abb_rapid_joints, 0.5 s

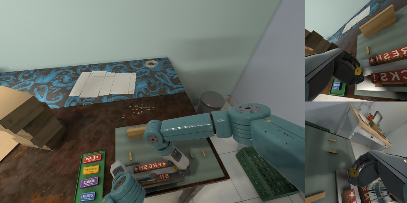R joints 64 18 -101 86 79 -101 -151, 326 -153 800, 0 0 -100, -70 -71 0, 30, tips 15 24 124, 24 69 126, 6 69 125. L joints 8 10 -57 109 -30 -98 80, 326 67 799, 0 0 -100, -88 -47 0, 29, tips 15 -25 125, 24 -69 125, 6 -69 125. Torso joints 363. Base. Camera 129 -14 1421, 69 -12 -72, -18 -98 0
T_ROB_R: MoveAbsJ [64.2,18.5,-101.0,85.8,78.5,-101.4,-151.5], vmax, fine, tool0;
T_ROB_R: g_MoveTo 29.7;
T_ROB_R: Set_thumb [15.3,24.4,124.4];
T_ROB_R: Set_index [24.2,69.3,125.5];
T_ROB_R: Set_middle [6.3,68.8,125.0];
T_ROB_L: MoveAbsJ [7.6,9.8,-57.3,109.2,-29.5,-98.0,80.3], vmax, fine, tool0;
T_ROB_L: g_MoveTo 29.3;
T_ROB_L: Set_thumb [15.0,-24.7,124.6];
T_ROB_L: Set_index [24.0,-68.9,125.2];
T_ROB_L: Set_middle [6.4,-69.0,124.8];
Set_torso [363.4];
Set_base [0.0,0.0,0.0];

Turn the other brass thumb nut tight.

T_ROB_R: MoveAbsJ [63.6,19.8,-98.8,83.6,82.8,-99.2,-145.1], vmax, fine, tool0;
T_ROB_R: g_MoveTo 18.5;
T_ROB_R: Set_thumb [15.3,28.6,124.5];
T_ROB_R: Set_index [24.3,62.0,125.6];
T_ROB_R: Set_middle [6.3,62.6,125.0];
T_ROB_L: MoveAbsJ [9.5,15.3,-60.0,112.3,-24.5,-92.3,74.6], vmax, fine, tool0;
T_ROB_L: g_MoveTo 20.2;
T_ROB_L: Set_thumb [15.1,-28.1,124.3];
T_ROB_L: Set_index [24.0,-62.8,125.2];
T_ROB_L: Set_middle [6.4,-63.4,124.9];
Set_torso [364.3];
